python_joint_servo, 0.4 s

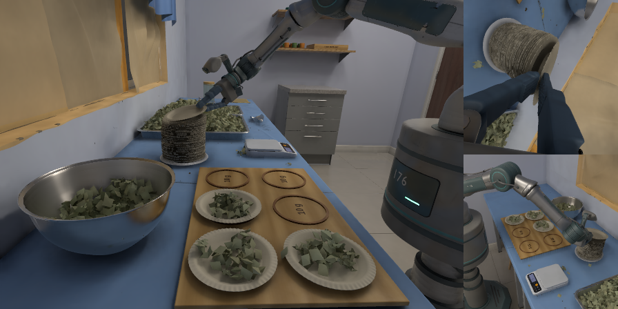R joints 48 64 64 -112 -62 151, 676 -425 189, 72 41 -56, 48 28 83, 4. Torso joints 221. Base. Camera 617 531 342, -6 -94 -33, -100 5 3
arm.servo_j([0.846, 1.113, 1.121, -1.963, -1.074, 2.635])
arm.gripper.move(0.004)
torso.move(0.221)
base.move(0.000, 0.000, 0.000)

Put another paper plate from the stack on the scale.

arm.servo_j([0.882, 1.122, 1.141, -1.799, -1.187, 2.522])
arm.gripper.move(0.000)
